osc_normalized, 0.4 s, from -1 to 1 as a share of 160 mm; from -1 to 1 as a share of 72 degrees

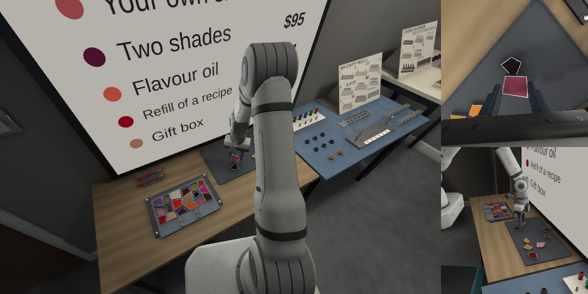R 556 -35 62, 0 0 -100, 40 92 0, 42. Base. Camera 1 137 774, 66 -11 -74, -17 -99 0

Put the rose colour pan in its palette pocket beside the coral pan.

[-0.441, 0.488, -0.005, -0.001, 0.000, -0.165, 0.41, 0.000, 0.000, 0.000]
